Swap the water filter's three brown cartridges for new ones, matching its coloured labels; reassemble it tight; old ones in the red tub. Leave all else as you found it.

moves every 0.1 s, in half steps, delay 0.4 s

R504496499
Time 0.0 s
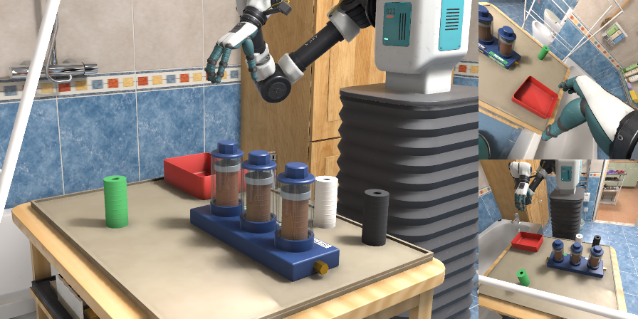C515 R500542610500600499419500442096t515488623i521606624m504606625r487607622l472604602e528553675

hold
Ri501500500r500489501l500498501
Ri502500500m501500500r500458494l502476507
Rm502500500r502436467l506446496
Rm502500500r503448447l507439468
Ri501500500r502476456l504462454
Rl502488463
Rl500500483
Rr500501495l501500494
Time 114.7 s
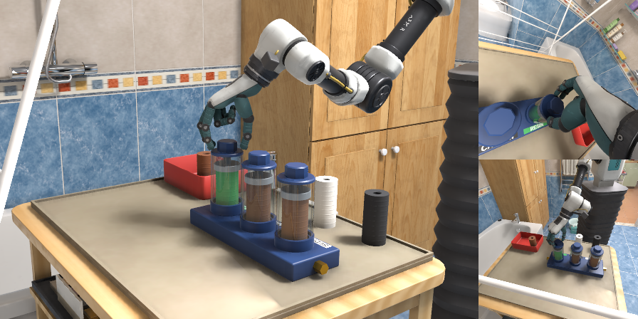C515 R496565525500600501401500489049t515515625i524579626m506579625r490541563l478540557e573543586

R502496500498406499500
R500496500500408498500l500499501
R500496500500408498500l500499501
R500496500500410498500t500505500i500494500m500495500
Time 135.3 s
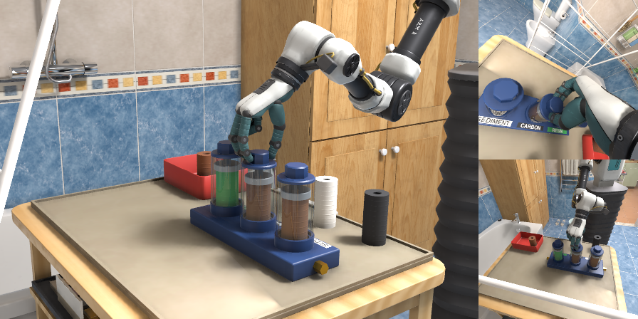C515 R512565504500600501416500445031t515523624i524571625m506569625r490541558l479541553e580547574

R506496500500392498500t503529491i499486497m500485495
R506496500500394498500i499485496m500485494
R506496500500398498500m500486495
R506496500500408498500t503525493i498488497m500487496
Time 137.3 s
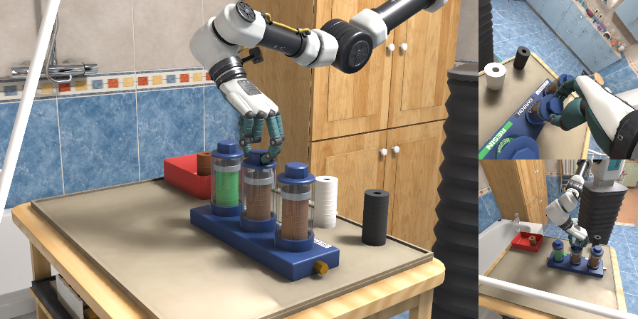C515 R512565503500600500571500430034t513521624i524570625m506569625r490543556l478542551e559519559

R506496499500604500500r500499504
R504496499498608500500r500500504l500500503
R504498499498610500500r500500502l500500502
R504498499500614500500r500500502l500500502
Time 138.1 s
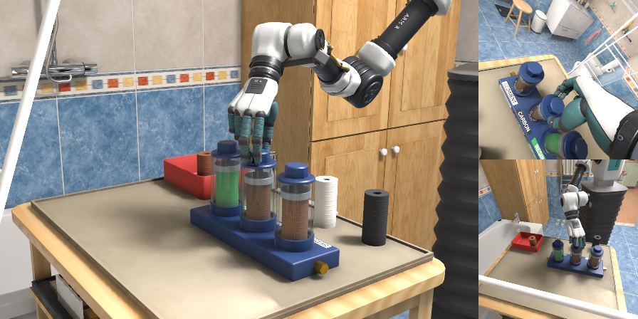C515 R512565504500600500443500418048t515515624i524578625m506578625r490541564l478539558e575544580

R504498499502618501500
R504498499502608500500t500505500i500495500m500495500
R504496499502584500500t500504500i500495500m500495500
R504496501502554500500t500504500i500495500m500495500
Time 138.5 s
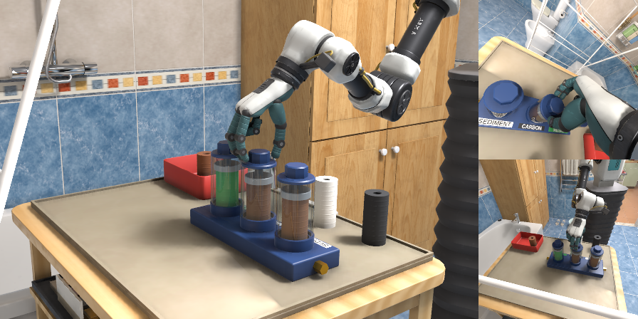C515 R512565504501600499403500475048t515515624i524578625m506578625r490540566l479539559e585547567

R504496501502522500500t500504500m500499500
R504496501502492500500t501513497i499494498m500493497r500500499
R504496501502464500500t504533488i498484495m500483493r500500497l500500498
R504496501500438500500t506546478i497476492m499476489l501500497
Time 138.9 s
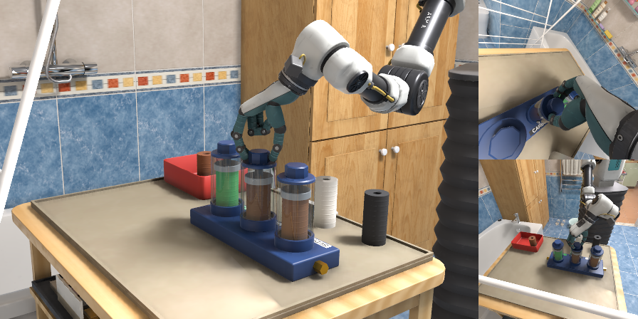C515 R512565503500600499409500541036t515521624i524572625m506572626r490540566l479539559e589542550

R502496501500410500500t505542480i497477492m499478490r500500497
R502496500500390500500t504541481i497476492m499477491r500500497l501501498
R502494500500382500500t503536485i497479494m501481493r500500497l501500498
R502494500498382500500t502530489i498483496m501484495r500500497l500500498
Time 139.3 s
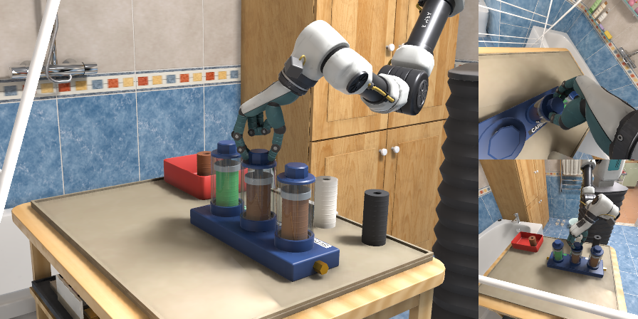C515 R512565504500600500403500525030t516525624i524570625m506570625r490540564l479539558e589543552

R502496500498380500500t501522493i498487497m501488496r500500497l500500498
R504496499500382500500t500515496i499491498m500492497l500500498
R504496499500386498500t500510498i499493499m500494499r500501497l500501498
R504496499500386498500t500506499i499496499m501496499l500501498
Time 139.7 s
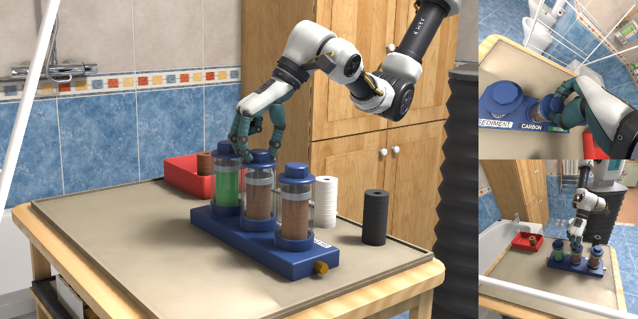C515 R512565504500600501409500459030t515525624i524570625m505570625r490540561l479540555e586547565

R504496499500390498500t500506499
R504496501500392498500t501508498i499495499r499502499l500501499
R504496501500396498500t501514497i499493499m500494498r499502500
R502496501498398500500t502520495i499491498m500491497
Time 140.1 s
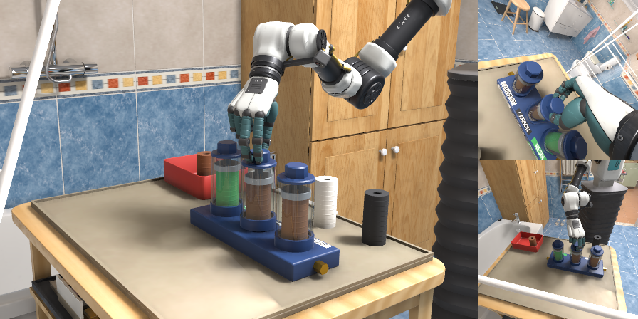C515 R512565504500600501476501403032t514523624i524570625m506570625r491541557l479541552e569539581

R504496501498412500500t502521495i499490498m500490497r500501500
R504496501500430500500t501518496i499491498m500492498
R504496501500460500500t500508498i499496499m500496499
R506496500500486500500t500499500i500501500m500501500
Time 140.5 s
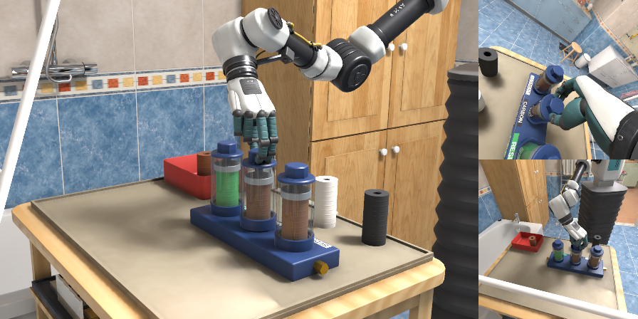C515 R511565503500600501547501412031t515523624i524570625m506570625r490542557l478542551e561527569

R504496501500516502500t500497500i500503500m500503500
R502496501500542502500t500496500i500505500m500505500
R503498503500568500500t500494500i500508500m500508500r500499502l500499502
R503496503500588500500t501494500r500497504l500499503
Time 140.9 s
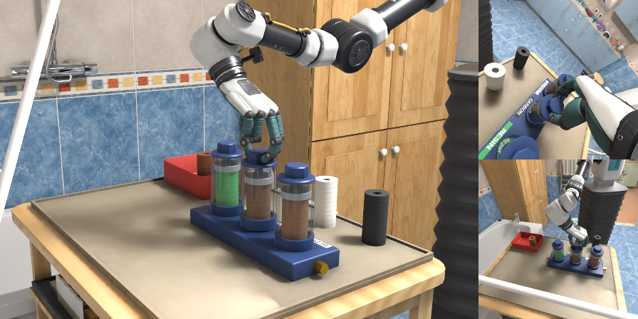C515 R512565503500600500572500431033t515522624i524570625m506570625r490543557l478542551e559519558

R504496501500600500500t500497500r500499503l501497504
R506496499498604500500r500499506l501499505
R506496499498606500500l500500503
R504496499498610500500r500499505l500500503
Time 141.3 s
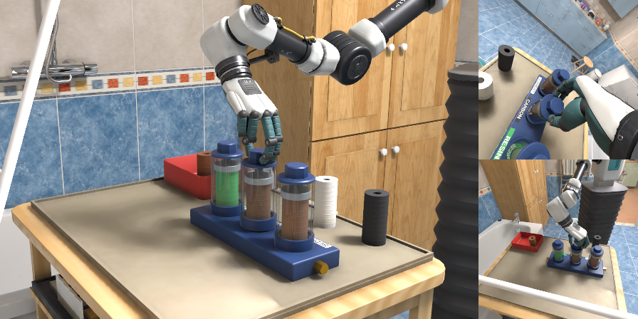C515 R512565504500600501546501411044t515517624i524576625m506576625r490542558l478541552e561526567

R502496500500610500500r500500502
R502498500500614500500r500500502
R502498500500616500500l501500501
R504498499502618500500
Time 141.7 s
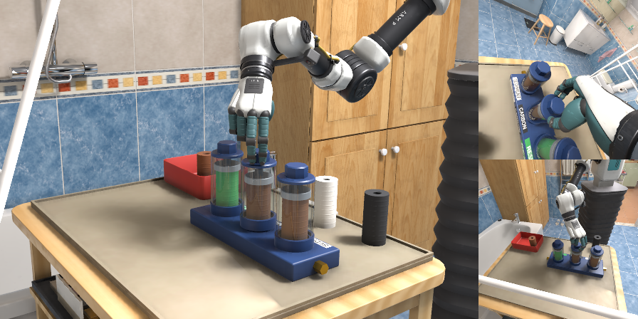C515 R512565504500600500475500403048t515515624i524579625m506579625r490541564l478540557e568538581

R504498499502620500500t500505500i500495500m500495500l500500501
R504498499502620500500
R504498499504614499500t500505500i500495500m500495500
R504496499504590499500t500504500i500495500m500495500
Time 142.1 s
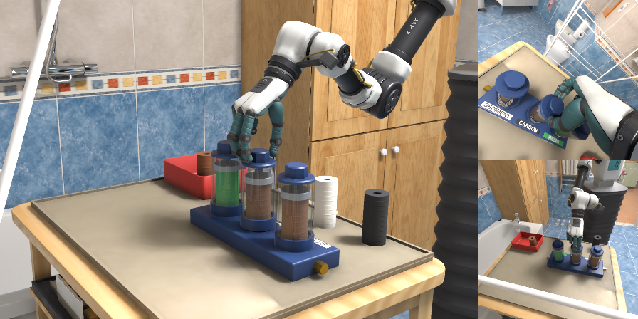C515 R512565504500600499414500449048t515515624i524579625m506579625r490540566l479539559e581547574

R504496499504564501500t500504500i500495500m500495500
R502496501502534501500t500504500
Rt501512498i499495499m500495498r500500499l501500499
Rt504532489i498485496m500484494r500500497l501501498
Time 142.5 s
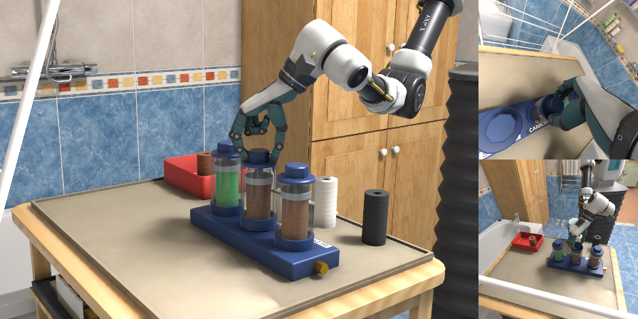C515 R512565503500600499405501532037t515521624i524573625m506573625r490540566l478539560e589542551

Rt506547477i497477492m499477489l501500497
Rt505540482i497480493m499480491r500500497
R503496503500486500500t504535486i497481494m499480492r500500497l500500498
R503494503500466498500t502528491i497485496m500484495r500500497l500500498
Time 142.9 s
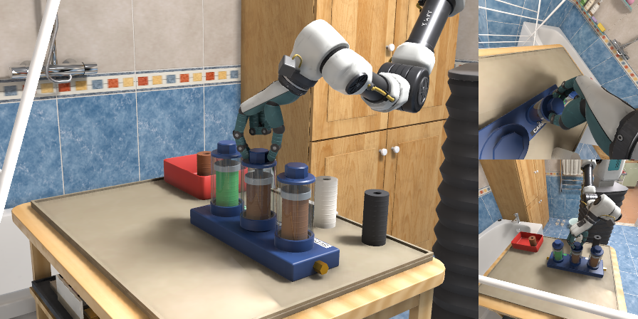C515 R512565503499600500411500546031t515524624i524569625m506570625r490540565l479539559e588540547

R503496503500436498500t501520494i498489497m501488496r500500497l501501498
R502496501500406500500t498515496i499491498m501491497r500500497l501501498
R502496501500386500500t498511497i499494499m501493498l500501498
R504496501500382500500t497509498i499495499m500495499r500501497l500500498
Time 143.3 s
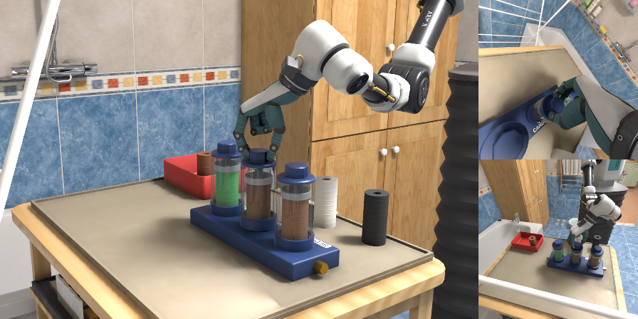C515 R512565503500600500408500540029t517525624i524569625m505570625r490540562l479539556e588540548

R504496501500382500500t497507498i499496499m500496499l500500498
R504496501498382500500t497508498l500501499
R504496501498384500500t498513497i499493499m500493498r499501499
R504496501498386500500t499520495i499490498m500490497
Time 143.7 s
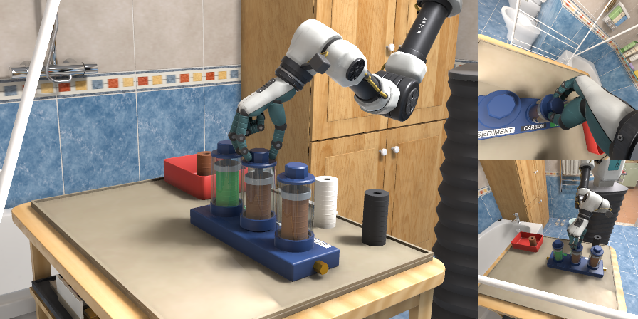C515 R512565504501600500403501477031t517524624i524569625m506570625r490540559l479540553e587546561

R504496501500388498500t500527492i498487497m500486495r499502499l500501499
R502496501500388498500t500525493m500487496
R502496501500390498500t500521494i499490497m500488496
R502496501498394499500t500518495i499491498m500490497
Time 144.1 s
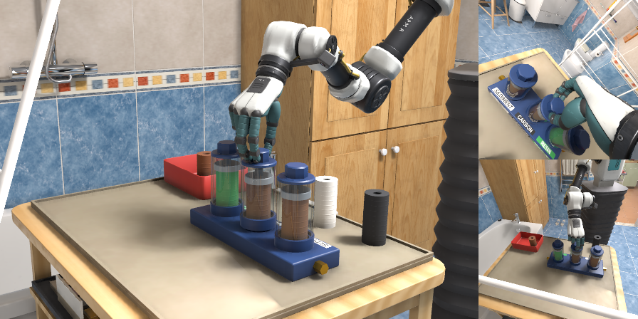C515 R512565503499600501458500409031t515524624i524569625m506570625r490542557l478541552e572542581

R502496501500398498500t499514497i499494499m500493498
R502496501500412500500t499512497i499495499
R504496499500432500500t499509498i499496499m500495498
R504496501500460500500t500504499i500498499m500498499
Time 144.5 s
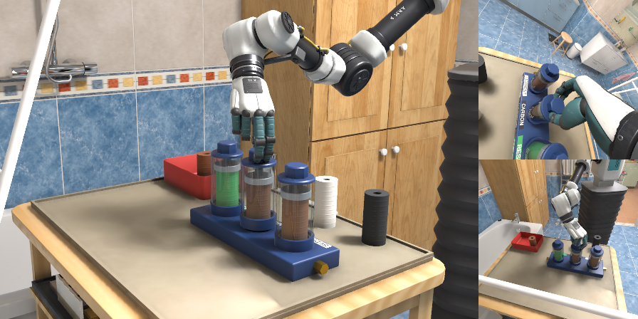C515 R512565504500600501531501405030t515524624i524568625m506570625r490543556l478542551e562531574

R504496501500488500500t499500500i500501500m500501500
R504496501500518500500t500498500i500503500m500503500
R502496501500544500500t500496500i500505500m500505500
R502496501500568500500t500492500i500509500m500508500r500498503l501498502
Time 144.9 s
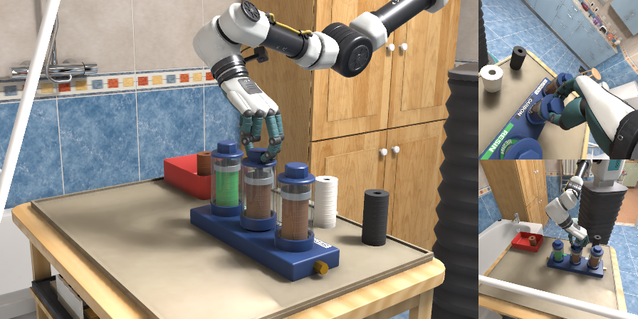C515 R512565504500600500571500430031t515523624i524569625m506570625r490543556l478542551e559520559

R504496501500588500500t500494500m500506500r500497504l500499503
R506496500500598500500i499504500r500498507l501498506
R506496499498604500500l500499504
R504496499498606500500r500500504
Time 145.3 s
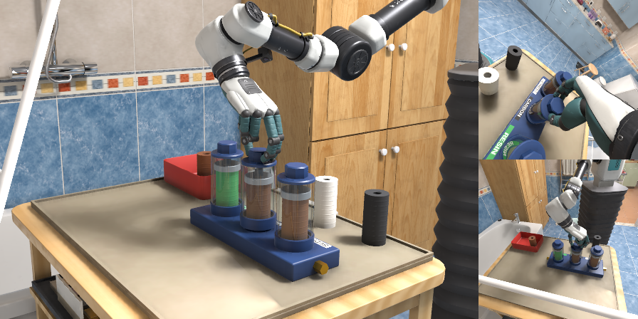C515 R511565504500600500557500418039t515520624i524573625m506574625r490543556l478542551e560523564

R504496499498608500500l500500502
R504496499500610500500r500500502
R503498497500614500500r500500502
R502498500502616500500l501500501
